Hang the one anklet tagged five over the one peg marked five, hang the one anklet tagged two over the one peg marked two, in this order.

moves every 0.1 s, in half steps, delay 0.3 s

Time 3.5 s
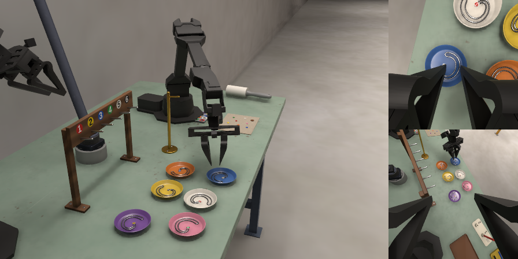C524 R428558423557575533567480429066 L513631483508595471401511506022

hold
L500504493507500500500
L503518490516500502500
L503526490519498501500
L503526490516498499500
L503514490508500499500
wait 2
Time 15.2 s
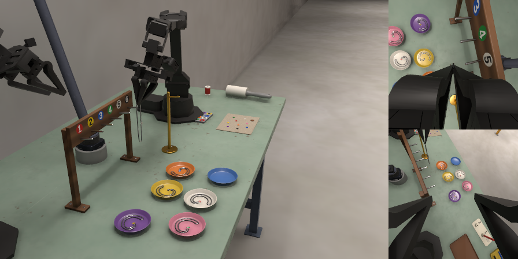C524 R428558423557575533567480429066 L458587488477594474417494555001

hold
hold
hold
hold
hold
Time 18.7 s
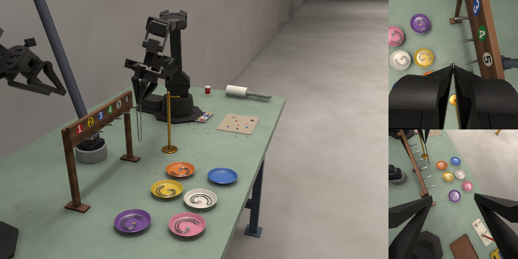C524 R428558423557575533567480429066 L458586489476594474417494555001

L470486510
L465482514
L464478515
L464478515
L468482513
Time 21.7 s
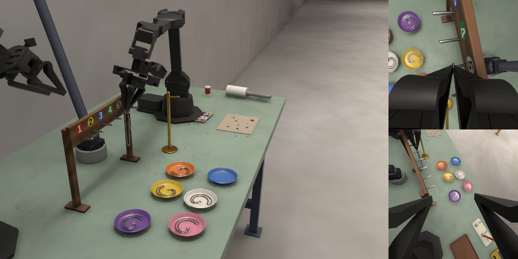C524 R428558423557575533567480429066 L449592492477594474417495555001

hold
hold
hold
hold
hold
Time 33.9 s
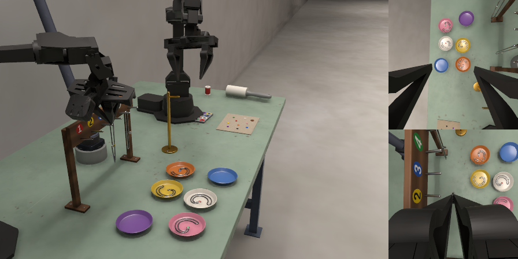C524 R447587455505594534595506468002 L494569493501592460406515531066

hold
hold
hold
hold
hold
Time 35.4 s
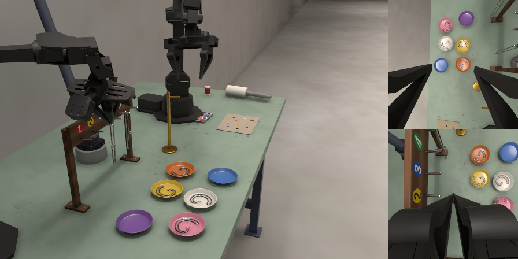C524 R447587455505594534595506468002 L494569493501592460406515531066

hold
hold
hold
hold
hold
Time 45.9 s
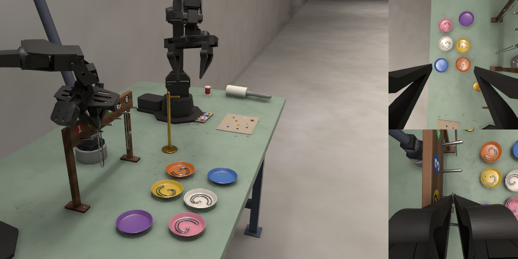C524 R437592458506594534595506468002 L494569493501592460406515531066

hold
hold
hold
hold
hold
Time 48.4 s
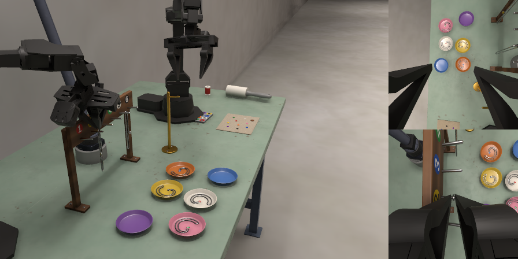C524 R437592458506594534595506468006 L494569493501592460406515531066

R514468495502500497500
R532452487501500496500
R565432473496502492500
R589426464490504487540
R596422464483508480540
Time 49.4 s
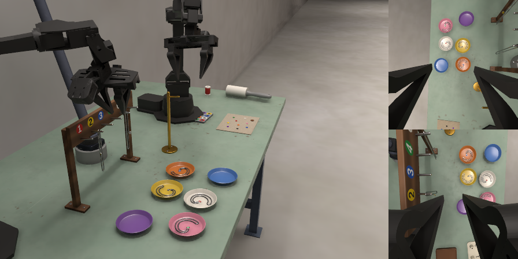C524 R453578452516596525593493464034 L494569493501592460406515531066

hold
hold
R503486502501500496500
hold
hold
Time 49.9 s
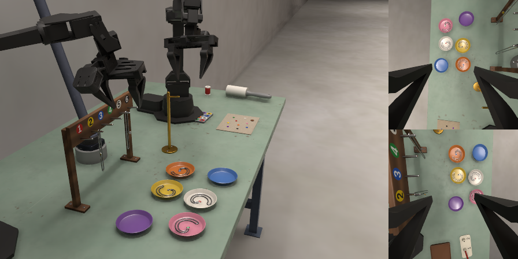C524 R458575451522596519592486463066 L494569493501592460406515531066

hold
hold
hold
hold
hold
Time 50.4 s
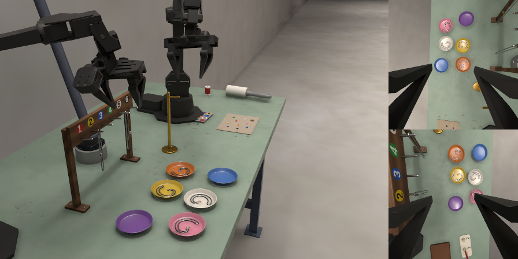C524 R458575450522596519592486463066 L494569493501592460406515531066

hold
hold
hold
hold
hold
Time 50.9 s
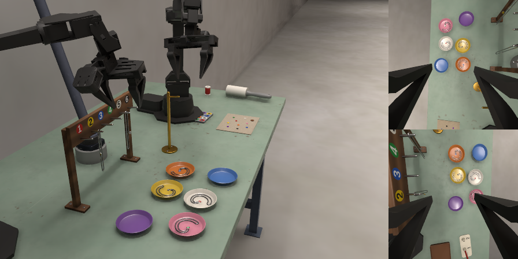C524 R458575450522596519592486463066 L494569493501592460406515531066

done
